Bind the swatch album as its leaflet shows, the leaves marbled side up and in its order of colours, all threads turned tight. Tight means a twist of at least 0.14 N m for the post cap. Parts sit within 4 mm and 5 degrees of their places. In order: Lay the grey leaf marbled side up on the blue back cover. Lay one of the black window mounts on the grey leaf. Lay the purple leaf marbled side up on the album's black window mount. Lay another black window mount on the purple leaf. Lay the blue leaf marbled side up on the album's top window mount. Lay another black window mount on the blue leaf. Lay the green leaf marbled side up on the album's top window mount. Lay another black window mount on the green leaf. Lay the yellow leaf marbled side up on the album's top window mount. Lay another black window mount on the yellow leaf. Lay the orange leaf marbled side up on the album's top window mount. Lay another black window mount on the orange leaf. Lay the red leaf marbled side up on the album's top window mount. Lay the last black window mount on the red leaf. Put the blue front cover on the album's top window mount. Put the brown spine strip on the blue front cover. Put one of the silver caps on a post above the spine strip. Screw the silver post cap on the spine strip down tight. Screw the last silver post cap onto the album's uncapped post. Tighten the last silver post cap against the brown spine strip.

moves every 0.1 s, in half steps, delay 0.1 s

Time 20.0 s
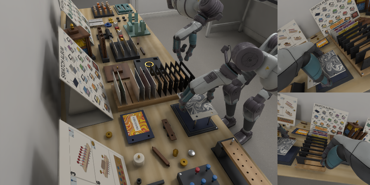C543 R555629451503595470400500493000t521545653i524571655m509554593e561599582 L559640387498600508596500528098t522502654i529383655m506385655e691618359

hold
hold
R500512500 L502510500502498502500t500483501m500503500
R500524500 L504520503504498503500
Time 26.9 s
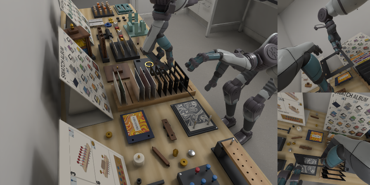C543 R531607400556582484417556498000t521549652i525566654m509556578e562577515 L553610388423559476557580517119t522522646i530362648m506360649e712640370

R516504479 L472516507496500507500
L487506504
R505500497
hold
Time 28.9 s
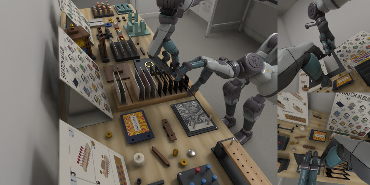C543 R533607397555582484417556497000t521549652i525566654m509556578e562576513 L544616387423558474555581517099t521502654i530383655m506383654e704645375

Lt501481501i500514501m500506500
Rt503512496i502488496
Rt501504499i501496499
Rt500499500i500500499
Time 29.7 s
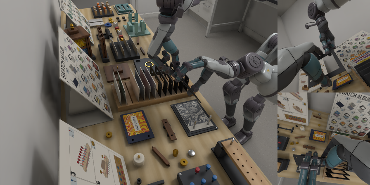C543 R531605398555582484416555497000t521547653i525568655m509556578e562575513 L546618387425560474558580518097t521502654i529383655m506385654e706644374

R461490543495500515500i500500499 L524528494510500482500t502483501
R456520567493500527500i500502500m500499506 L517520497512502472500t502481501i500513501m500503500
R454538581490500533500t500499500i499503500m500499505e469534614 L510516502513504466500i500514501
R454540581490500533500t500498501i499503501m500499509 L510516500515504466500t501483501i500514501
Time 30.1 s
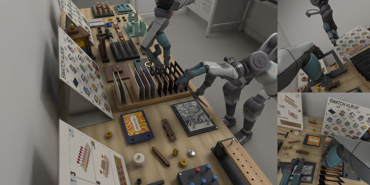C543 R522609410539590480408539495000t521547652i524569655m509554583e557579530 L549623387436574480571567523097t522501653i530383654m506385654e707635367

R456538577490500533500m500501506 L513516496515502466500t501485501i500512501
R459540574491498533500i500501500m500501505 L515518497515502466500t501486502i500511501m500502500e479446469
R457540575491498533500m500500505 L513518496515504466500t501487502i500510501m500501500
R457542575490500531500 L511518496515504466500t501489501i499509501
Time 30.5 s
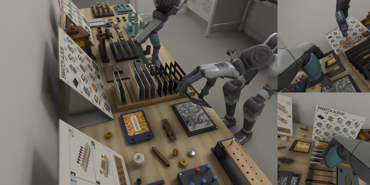C543 R509618428513595473401511492000t521545653i524571655m509554591e555586554 L553629387459591492587542528098t522502654i530383654m506385654e703625360

R465550562491500525500e506530583 L511518498515502464500t501487501i499510501
R475552542495500517500 L511518498513502464500t501483501i499512501m500503500
R488542520 L511518496513504466500t501484502i500512501
R497530506500500502500 L509520496514504468500t500486502i500511501m500502500
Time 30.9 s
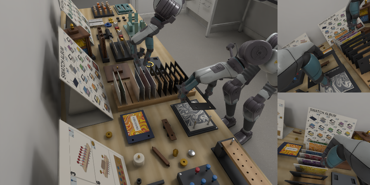C543 R504627436503595470400500492000t521545653i524571655m509554593e557593567 L556633387480598501594519529097t522502653i529383654m506385654e696619358

R500514498 L509524496514502470500t500487501i500510501
R500506498 L509528498511502476500
L504528499505500485500t501484501i500512501
L500524500501500494500t501485502
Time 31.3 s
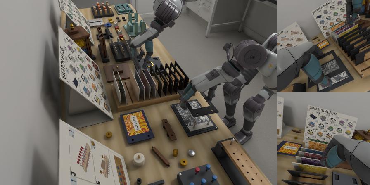C543 R504629436503595470400500492000t521545653i524571655m509554593e557594567 L559639387498600509596500528097t521502653i530383654m506385654e692617359

L500516500t501487502i500510501
R500500500 Lt501488501m500501500
Lt501487501
Lt501484501i499512501m500502500
Lt501485502i499511501
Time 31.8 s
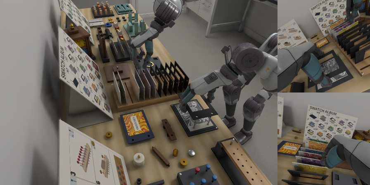C543 R504629436503595470400500492000t521545653i524571655m509554593e557594567 L559641387498600509596499528097t521502654i529383654m506385654e692618359

Lt501487502i499510501
R500502500 L500502500t501488501i500509501m500501500
R500512500 L500510500506498503500t501487501i500510501m500502500
R500522500 L500520500509496504500t501484501i500512501
R500526500 L500520498508498502500
R500522500 L500512500t501487501i500511501
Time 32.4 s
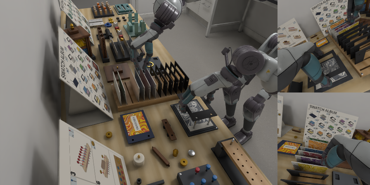C543 R504632436503595470400500492000t521545653i524571655m509554593e558596567 L559644387497599513596499530097t522502653i530383654m506385654e694620360

R500518500 L498504502t501488501i500510501
R500514500 L498502502t501489501i499509501m500501500
R500508500 L498502498t501490501i499508501
L501502496t501491501
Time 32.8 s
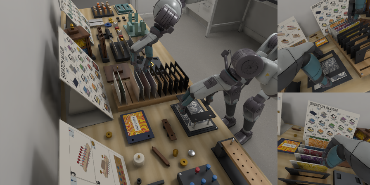C543 R504636436503595470400500492000t521545653i524571655m509554593e558597567 L558645387496599514596499529098t522502653i530383654m506385654e694620360

L504502499t501492501i500507501m500499500
hold
L502502502t501493501
L499502504t500492501i500508501m500501500
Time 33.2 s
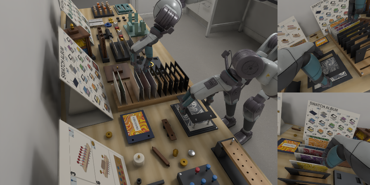C543 R504636436502595470400500492000t521545653i524571655m509554593e558597568 L559645387496599514596499529098t522502653i530383654m506384654e694621360

Ri500501501 L500506502t500491501i500509501m500502500
L498510498
Lt501490502
Lt501491502m500501500
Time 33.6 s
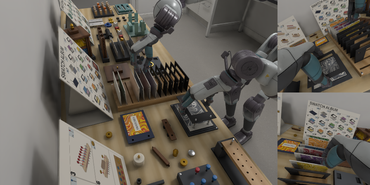C543 R504636436502595470400500492000t521545653i524572656m509554593e558597568 L559646387496599514596499529098t521502653i530383654m506385655e694621360

Li499508501
Lt501487501i499511501m500502500
Rt500503500i500497500 L500504500t501481501i499514501m500504500
Rt500506500i500493500 L500520500502500502500e508502500
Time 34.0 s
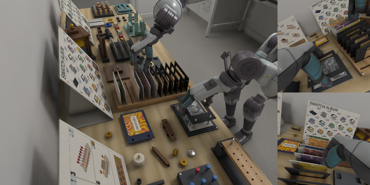C543 R504636436502595470400500492000t521545653i524572656m509554593e558597568 L559646387496599514596499529097t522502654i529383654m506385655e694621360

L500534500504500503500t501481501i500516501m500504500
Rt501504498i501494498 L500536498504500503500t501484501i500514501m500503500
Rt502510496i502488496m500500497 L500530500t500485501i500512501m500502500
Rt502517493i503483493m500499496 L500518500t500487501i500511501m500501500
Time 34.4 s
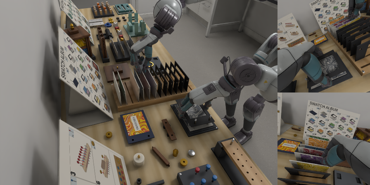C543 R504636436503595470400500492000t521548653i525567655m509554593e558597567 L559653387495599516596500529096t522502653i530383654m506386655e697624361

Rt502519493i503482493m500500496 Lt500489501i500510501
Rm500500496 Lt501491501i500508501m500499500
Rm500500496 Lt501492501i499507501m500498500
Rm500500496 Lt501493501
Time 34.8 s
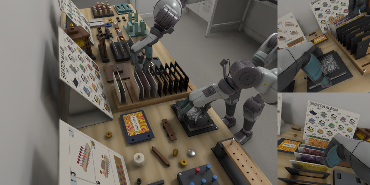C543 R504636436502595470400500492000t521549653i525566655m509554587e558597567 L559654387494599516596501529097t521502653i530383654m506386654e697624361

Rm500500496 Lt501494501i500506501
Lt500497500i500503500m500499500
Rm500500496 Lt500499500i500501500m500501500
Lt499500500i500499500m500499500
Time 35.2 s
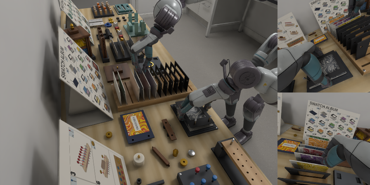C543 R504636436502595470400500492000t521549653i525566655m509554582e558597567 L559654387494599516596501529099t522503653i530383654m506386654e697624361

Lt500500501
Rm500502498 Lt500501500i500499500m500498500
Li500499500m500497500
Lt500505500i500495500m500493500
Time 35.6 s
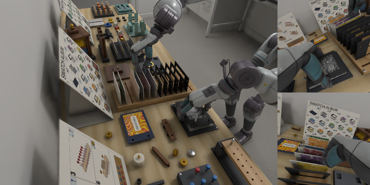C543 R504636436502595470400500492000t521549653i525566655m509556579e558597567 L559654387494599516596501529101t521505653i530381654m506385653e697624361

Lt500508499i500493500m500486500
Lt500509498m500481500
Lt500509496i500491498m500486499
Lt500510495i500490496m500492497
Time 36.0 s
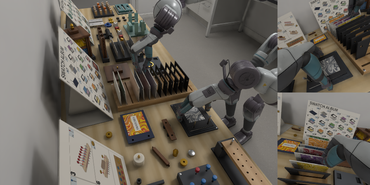C543 R504636436502595470400500492000t521549653i525566655m509556578e558597567 L559655387494599516596501529119t521514652i530373654m506368654e697624361

Lt500510495i500490495m500494496
Lt500505497m500496497
hold
hold
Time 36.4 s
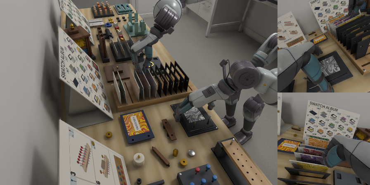C543 R504636436502595470400500492000t521549653i525566655m509556578e558597567 L559654387495599516596501529119t521523647i530362649m506361650e697624361

hold
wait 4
R500486500
R500462500e494478499
R500436500e490464498 L502484500500500502500
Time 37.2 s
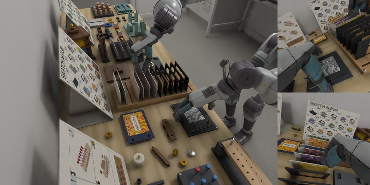C543 R504634436503595470400500492000t521549653i525566655m509556578e558595567 L559654387495599516596501529119t521523646i530362649m506361650e697624361

R500414500e489458496 L502458500
R502400500e489454492 L504436501496500509500
R500392500e490448490 L504428501489498522500
R504404493503500494500e490450478 L507434504486496530500
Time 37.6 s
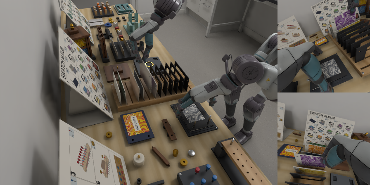C543 R504615436502595470400500492000t521549653i525566655m509556578e555585566 L559644387489598513595507529119t521523646i530362649m506361650e699621359

R513432476505500483500 L507442504484498531500
R518464463508500471500 L506446501483498533500
R519492455511502465500 L506450503485496534500
R519508453511502463500 L506450503483496533500
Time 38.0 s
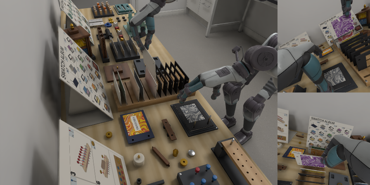C543 R508603431517595474402516493000t521549653i525566655m509556578e554579553 L559631387465594501590533529119t521523646i530362649m506360649e708622358

R521510453509500463500 L506448503483496533500
R525512454509500463500 L506448503483498535500
R526512450511502465500t503517494 L506450503483498535500e528524512
R536512440510500471500e515484413 L504452503483496533500e523530519
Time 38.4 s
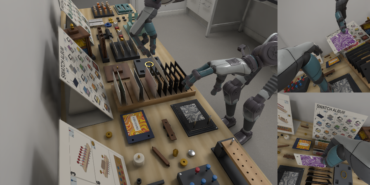C543 R514605421543588480410543495000t521549653i525566655m509556578e556577534 L560619387443581488577558525119t521523646i530362649m506360649e714627360

R553510425506500479500e518488418 L499456504483496533500e515542527
R562508421504500489500e521494425 L484470507483498533500
R562508424e521500437 L461496511486498530500
R549504438e517500454 L451512513490498520500
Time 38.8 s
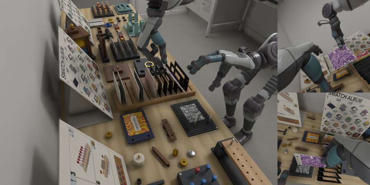C543 R527607405555582485417556498000t521549653i525566655m509556578e560575518 L557610388426564478561577519119t521523646i530362649m506360649e714638368

R530504461 L459518512494498511500
R516502481 L476514508496498507500
R508498491 L491506504
L498502500
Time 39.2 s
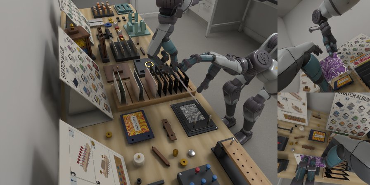C543 R533607397555582485417555498000t521549653i525566655m509556578e562575513 L549612389421556475554583516119t521523646i530362649m506360649e709645374

R502500500
hold
hold
hold
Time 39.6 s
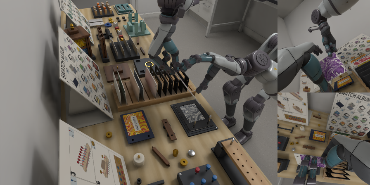C543 R533607397555582484417555498000t521549653i525566655m509556578e562575513 L549612389421556475554583516119t521523646i530362649m506360649e709645374

L482510497500498498500t500496502i500504502m500504502
L469518492503494496500t500493504i500507504m500508504
L471516492t500490505i500510505m500510504
L482510497t500490505i500510504m500511503
